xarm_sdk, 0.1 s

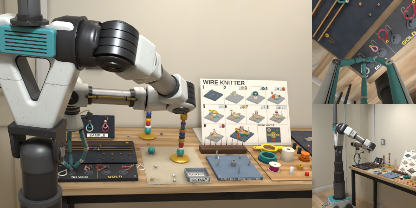R 280 -1 33, 0 0 -100, -89 -46 0, 10, tips 0 -12 199, 10 6 199, -10 6 199. Base. Camera -911 -409 720, 94 9 -33, 12 -99 7
arm.set_servo_cartesian([279.7, -1.0, 33.3, -179.9, 0.0, -62.4])
arm.set_gripper_position(51)
arm.move_thumb(0.0, -11.8, 199.3)
arm.move_index(10.2, 5.8, 199.5)
arm.move_middle(-9.9, 5.8, 199.3)
base.move(0.0, 0.0, 0.0)

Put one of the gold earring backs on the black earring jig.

arm.set_servo_cartesian([286.1, -14.1, 52.4, -179.9, 0.1, -65.9])
arm.move_thumb(0.0, -11.3, 199.3)
arm.move_index(10.4, 5.7, 199.4)
arm.move_middle(-10.1, 5.9, 199.2)
base.move(0.1, 0.1, 0.0)
